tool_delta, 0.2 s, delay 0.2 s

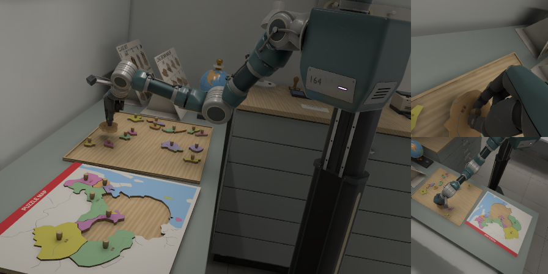R -280 484 1395, 0 100 1, -42 -1 91, 1, tips 15 35 125, 16 58 126, 6 45 67, -10 40 59, -21 40 54. Base. Camera 564, 5 33 94, 99 -14 0

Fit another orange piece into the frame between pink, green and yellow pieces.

R524397499500500445499t501509497i501492497m500500498r499501499l500501499 B500500500
